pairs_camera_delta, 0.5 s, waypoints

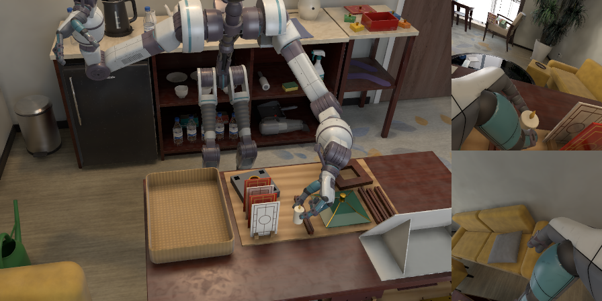R -566 -381 1735, 44 88 -19, -90 43 -10, 119, tips 21 -14 152, 30 130 154, 6 130 155. L 265 212 1596, -76 63 15, -33 -58 75, 16, tips 21 -33 153, 23 -83 154, 9 -56 79. Base. Camera 2015, 1 -79 -61

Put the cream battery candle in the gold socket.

R: position x=+0 y=-1 z=+1 rotation rx=+0.1 ry=-0.1 rz=+0.2 thumb thumb_x=+0 thumb_y=+0 thumb_z=+0 | L: position x=-7 y=-86 z=-50 rotation rx=-0.3 ry=-0.2 rz=-0.7 grip=-15 thumb thumb_x=+1 thumb_y=-15 thumb_z=-4 index index_x=+2 index_y=+15 index_z=-4 middle middle_x=+0 middle_y=-1 middle_z=+0 | base forward=+0 left=+0 turn_left=+0.0
